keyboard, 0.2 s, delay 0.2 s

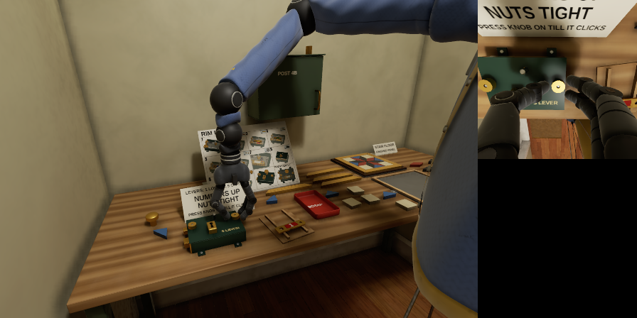R -35 419 661, 0 100 0, 97 0 23, 29, tips 0 -26 176, 15 25 178, -15 26 178. Base. Camera 484, -2 34 94, 100 5 0

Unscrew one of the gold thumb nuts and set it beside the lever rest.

> d1 w1 e21
